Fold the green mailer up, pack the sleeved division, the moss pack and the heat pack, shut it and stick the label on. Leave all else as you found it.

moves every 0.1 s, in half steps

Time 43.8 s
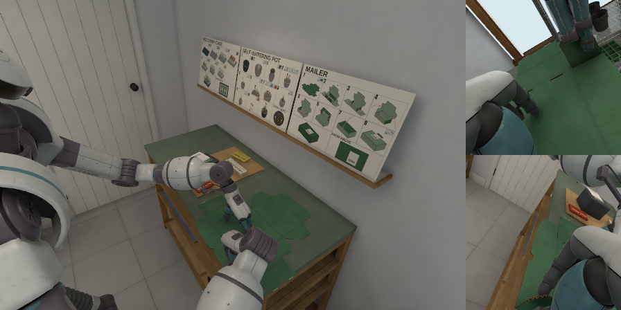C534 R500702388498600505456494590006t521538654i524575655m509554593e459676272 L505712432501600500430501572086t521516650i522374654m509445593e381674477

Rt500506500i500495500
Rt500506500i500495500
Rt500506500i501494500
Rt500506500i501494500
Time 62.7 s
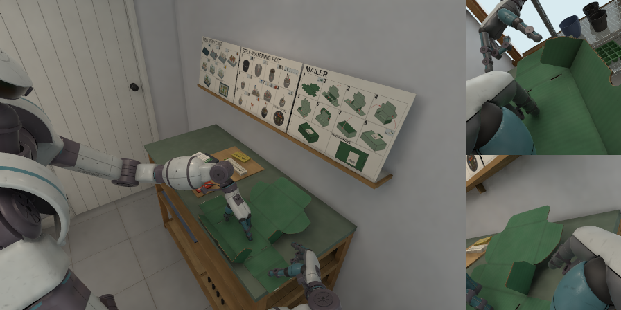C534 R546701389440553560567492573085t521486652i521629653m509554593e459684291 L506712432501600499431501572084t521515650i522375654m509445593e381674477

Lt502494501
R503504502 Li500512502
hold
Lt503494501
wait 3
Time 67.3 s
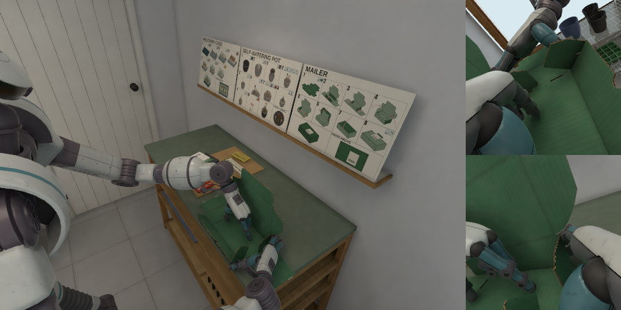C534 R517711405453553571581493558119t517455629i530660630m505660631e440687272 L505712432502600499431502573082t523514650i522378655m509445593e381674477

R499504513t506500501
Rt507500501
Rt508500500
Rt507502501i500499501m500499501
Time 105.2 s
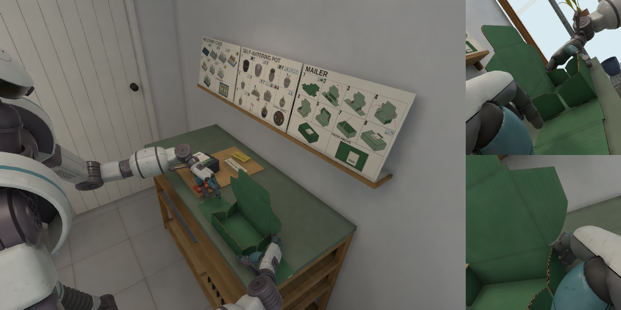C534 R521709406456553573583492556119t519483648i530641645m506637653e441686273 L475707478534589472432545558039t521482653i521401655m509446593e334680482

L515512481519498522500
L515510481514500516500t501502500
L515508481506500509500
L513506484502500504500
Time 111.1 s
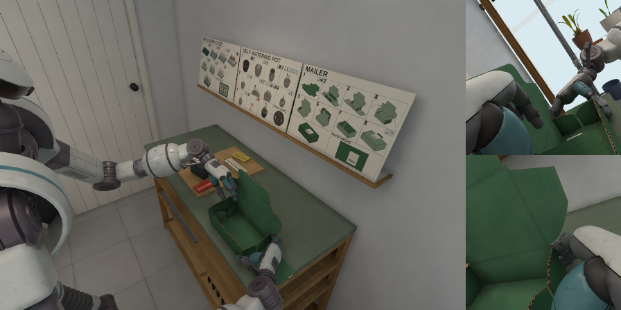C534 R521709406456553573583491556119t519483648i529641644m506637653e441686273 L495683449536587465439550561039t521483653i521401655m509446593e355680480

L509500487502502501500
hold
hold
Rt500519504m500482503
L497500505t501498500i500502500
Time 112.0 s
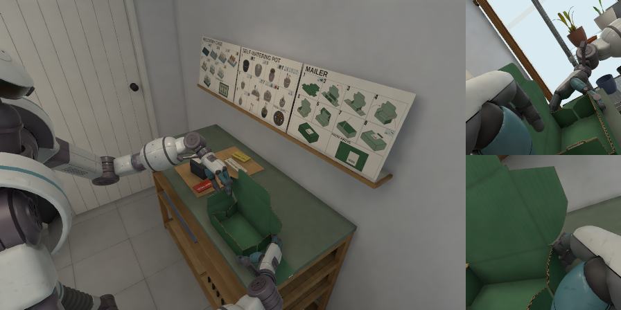C534 R521709406456553573583491556119t520483648i529641645m506637653e441686273 L488680458532589468438545564030t522478653i522408655m509446593e351676486

L434498581513504513500t500493499i500506499m500500498
L432506580513504513500t500490499i500506499m500500496
L439516577511504512500t501490499i501508499
L445532571508504510500t500502501i500500501m500500502
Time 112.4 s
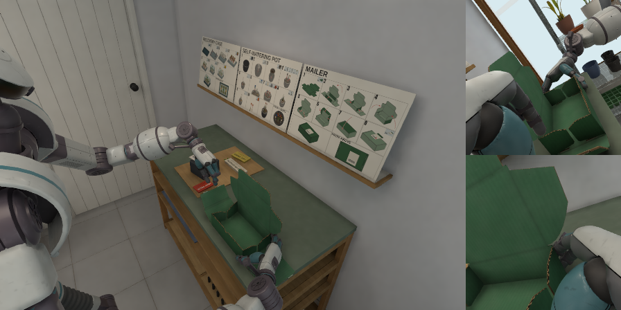C534 R521709406456553573583491556119t520483648i529641645m506637653e441686273 L474681474524594476436534569020t522471652i523415654m509446589e341669495

L461552553t500501501i500500501
L477564533
L491558513t500491499i501510498m500500499
L499540502t500498500i500501500m500500501
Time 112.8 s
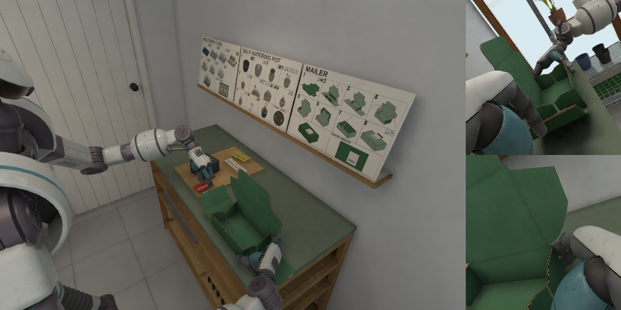C534 R521709406456553573583491556119t520483648i529641645m506637653e441687273 L468693482521595477436532570019t522471653i523417655m509446592e335669494

L501522498t500499500i500498500
hold
hold
hold
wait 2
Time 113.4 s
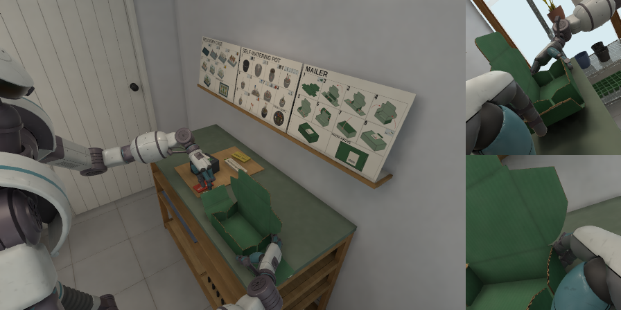C534 R521709406456553573583491556119t520483648i529641645m506637653e441686273 L468695482521595477436531570019t522469653i523415655m509446593e335670494

hold
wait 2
Rt500514503i500499500m500487502 L518498476500502500500
Rt500511503i500500501m499488502 L535496453502504501500
Rt500508502i500501500m500489502 L545490438503506502500
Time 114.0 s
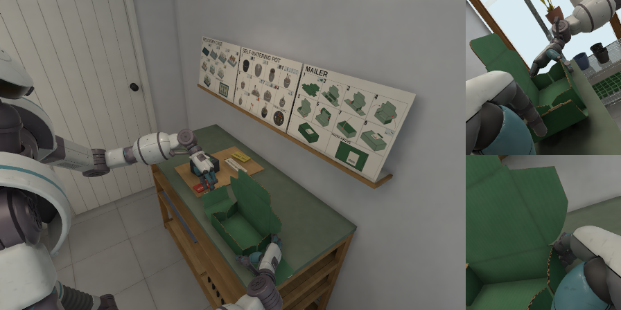C534 R521709406456553573583491556119t520483648i529642644m506637653e441686273 L472695476520595477437531571018t522469653i523416655m509446593e339671493

Rt500507502 L542484442505504503500
Rt501506502m500490502 L541478441507502504500i499499500
Ri500501500 L540476442507500507500
Rt500506502 L541480441509500508500
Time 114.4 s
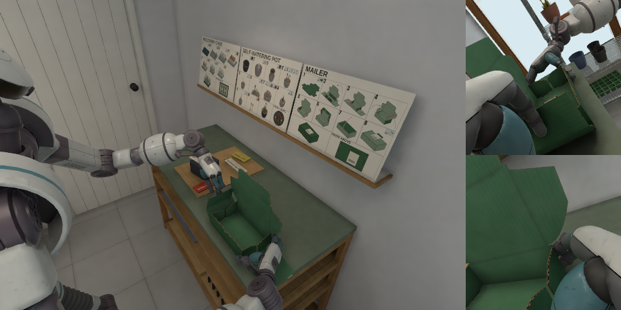C534 R521709406456553573583491556119t520481648i529644644m506637653e441686273 L480690465516597481437525574019t522469653i523415654m509446593e349671492

L542488439511500509500
Rt500506502m499491502 L543498437512500510500
L542506439513500509500i500498501
L535520449512500508500
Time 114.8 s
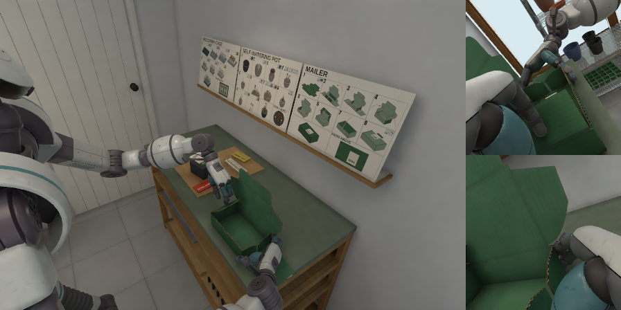C534 R521709406456553573583491556119t520480648i529644644m506637653e441686273 L489690453509599490436514575018t522469653i523417654m509446593e361670490

Rm500490502 L527532462
L515540476498502499500i499496501
Rm500491502 L504546493494502494500i499496500
L495544504491502492500i499497500
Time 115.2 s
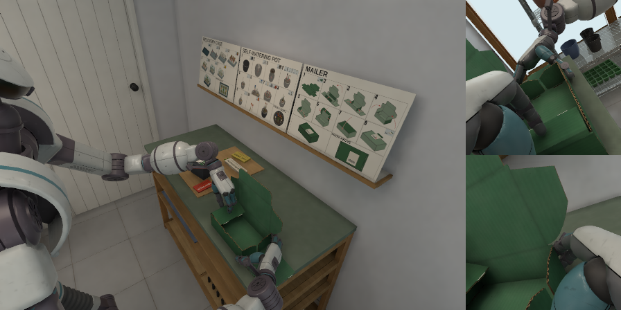C534 R521709406456553573583491556119t520480648i529644644m507637653e441686273 L491698449510599489437515576019t522469653i522414655m509446593e365673486

L491536511489502491500
L490528512491500492500
L491520511494500494500
Li500501500
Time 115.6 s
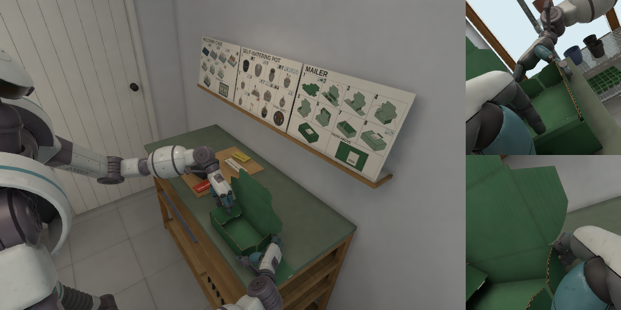C534 R521709406456553573583491556119t520480648i529644644m507637653e441686273 L490702450515597483438522575021t522469653i522411655m509446593e359676484

Li500502500
Li500503500
Li500503500
Li500504499
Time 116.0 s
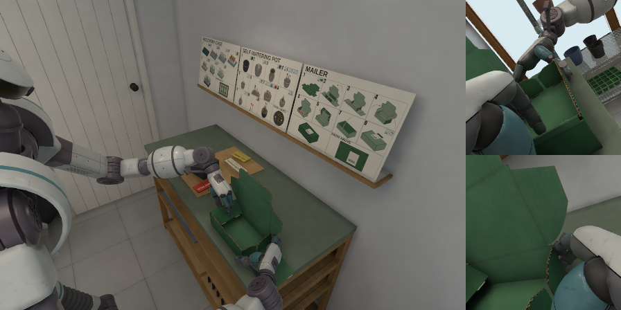C534 R521709406456553573583491556119t520480648i529644644m507637653e441686273 L490702450515597483438522575020t522469653i522412655m509446593e359676484

Li500504499
R500498500 Li500504499
R498498499 Li500504499
R498498499 Li501505499
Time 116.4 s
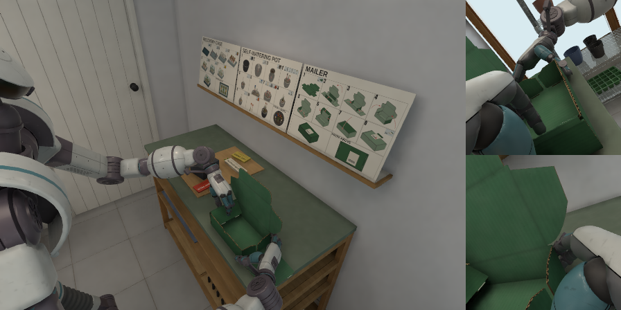C534 R521709406456553573583491556119t520480648i529644644m507637653e441686273 L490703450515597483438523575020t522469653i522413655m509446593e359676484

hold
Li500505500
hold
L501504503t500498500i500501500
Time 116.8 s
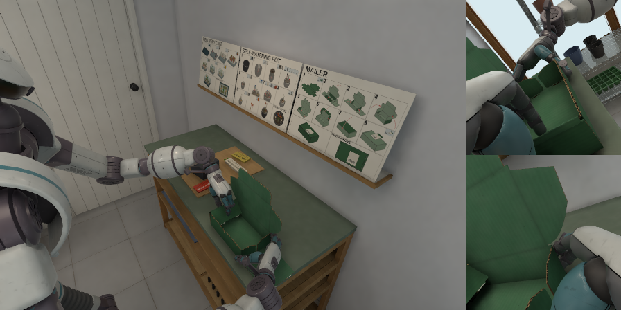C534 R521709406456553573583491556119t520480648i529644644m507637653e440686273 L490703450515597483438523575019t522469653i522414655m509446593e359676484

L502506504t500496500i500499499
L502508504502500501500t500496500
L502508504t500496500
L502506504501500503500t500496500i500499500
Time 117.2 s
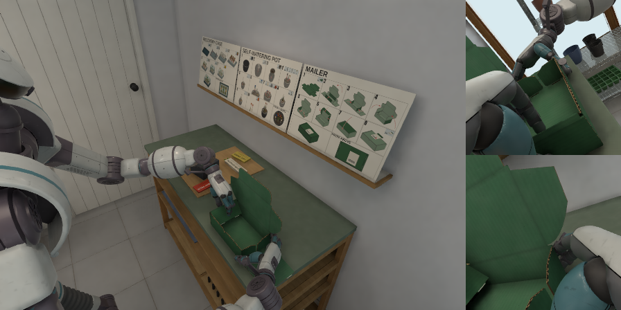C534 R521709406456553573583492556119t520480648i529644644m506637653e440686273 L490703450514598484438522575016t522465653i522412654m509446593e359676484

Li500498500
L501506503502500501500t499497500
Lt499497500
L502504501t499497500i499499500
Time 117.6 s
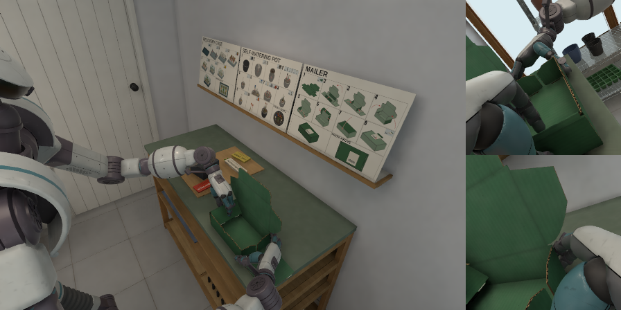C534 R521709406456553573583491556119t520480648i529644644m507637653e440686273 L490704451514598484438521576013t521461653i522409654m509446593e360675484

L502504501t500497500i499499500
Lt500497500
Lt501496499i501506500m500500499
Lm500500498
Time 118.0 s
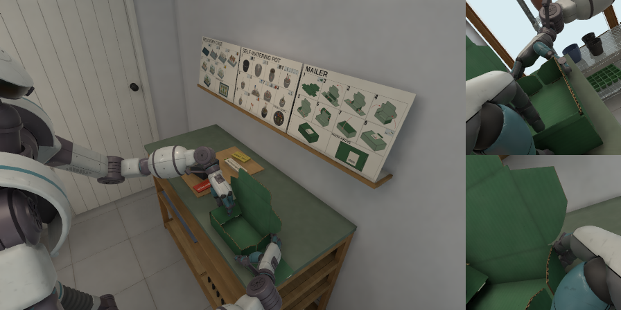C534 R521709406456553573583491556119t520480648i529644644m506637653e440686273 L490704451514598484438521576011t521459653i522409655m509446592e360675485

Lt501496498m500500497
Lt500496499i500506499
Lt500496499m500500498
hold
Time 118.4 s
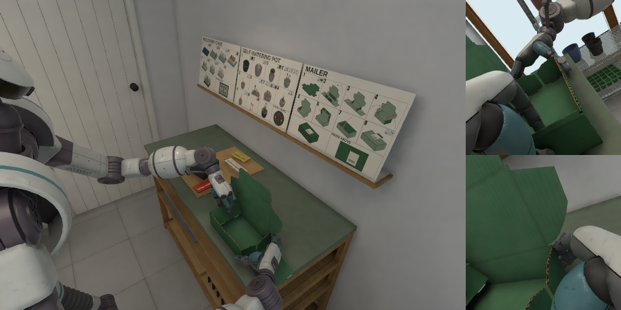C534 R521709406456553573583492556119t520480648i529644644m506637653e440686273 L490704451514598484438521576009t522458652i522411655m509446589e360675484

Li501505499
hold
Lt500495499i501507499m500500499
Lt500494499i501507499
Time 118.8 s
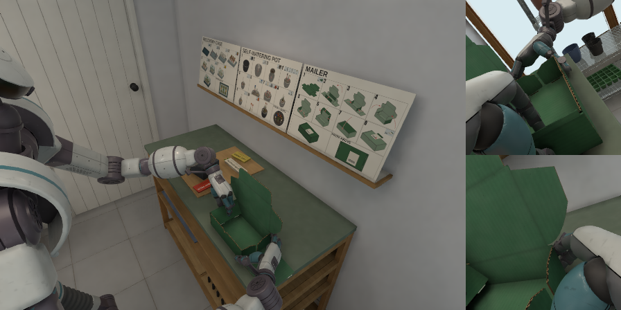C534 R521709406456553573583492556119t520480648i529644644m506637653e441686273 L490704451514598484438521576008t522457652i522413654m509446588e360675484

Lt500493498i501508499m500500498
Lt500492498i501508499
Lt500491497i501509498
Lt500491497i501509498m500500499
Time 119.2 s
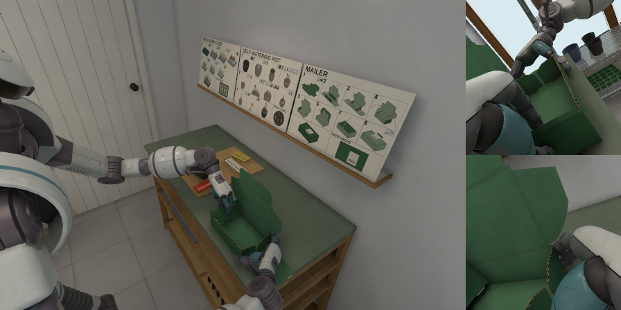C534 R521709406456553573583492556119t520480648i529644644m506637653e441686273 L490704451513598484438521576003t522454652i523417654m509446587e360675484

Lt500490497i501509498
Lt501490497m500500499
Lt501489497i501509498m500500499
L501502498505500503500t501488497i501510498m500500499
